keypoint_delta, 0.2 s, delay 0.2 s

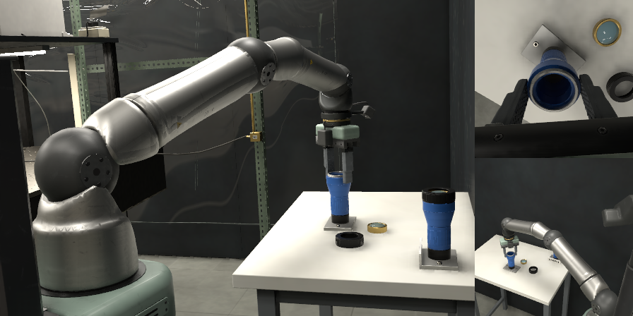R 220 291 1397, 0 100 0, 45 0 -89, 57. Base. Camera 410, -1 16 99, 100 7 0

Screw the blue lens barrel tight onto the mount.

R500500500563500495438500506 B500500500
